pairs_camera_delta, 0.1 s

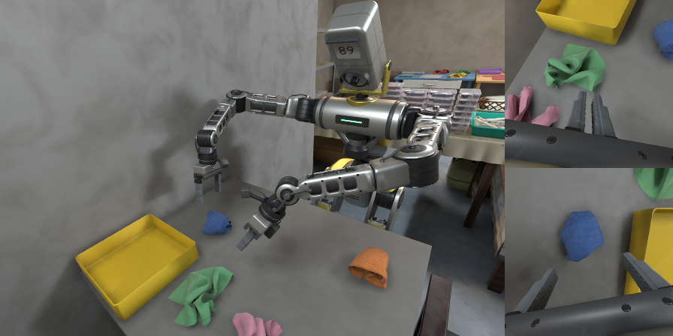R -161 96 922, -1 96 29, -45 25 -86, 100. L -26 214 689, -56 75 35, 40 -12 91, 10. Base. Camera 637, -8 -89 -45

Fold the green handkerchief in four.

R: position x=+0 y=+0 z=+0 | L: position x=+1 y=+5 z=+3 | base forward=+0 left=+0 turn_left=+0.0
